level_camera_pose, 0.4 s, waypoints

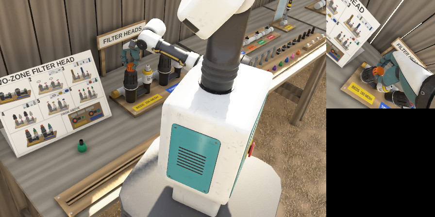R -87 773 1187, 0 100 0, -78 0 62, 26, tips 16 29 124, 24 69 125, 7 72 125, -9 40 60, -21 39 54. Base. Camera 987, 4 65 76, 100 -6 0
R478693547500600500422500562026t500500500i500500500m500500500r500500500l500500500 B500500500

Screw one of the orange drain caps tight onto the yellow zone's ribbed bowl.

R478693547501600501493500600011t501524491i498486496m499485495r500500498l500501498
